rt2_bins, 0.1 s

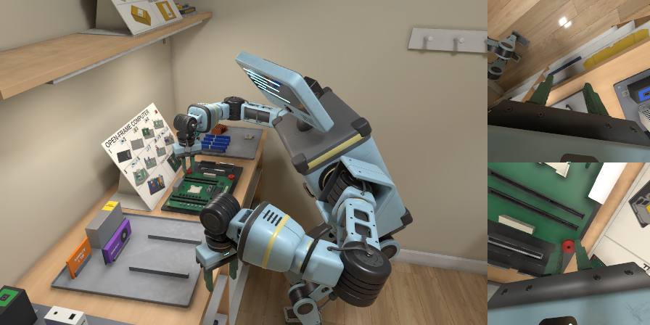R 550 -247 46, 0 0 -100, 96 30 0, 23. L 459 411 112, 0 0 -100, 89 46 1, 58. Base. Camera 492 1002 786, -12 -86 -50, -99 13 2

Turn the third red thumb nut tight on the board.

0 128 128 128 128 128 128 177 128 128 128 128 128 128 122 128 128 128
